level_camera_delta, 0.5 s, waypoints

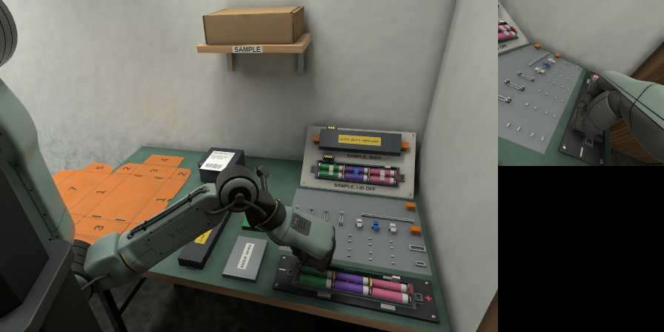R 109 543 504, 13 97 22, 94 -5 -33, 12, tips 20 33 149, 21 75 151, 9 52 81, -13 50 72. Base. Camera 578, -3 51 86, 100 6 0

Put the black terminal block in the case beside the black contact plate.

R500500500500500500502t500499500i500501500m500501500r500500500
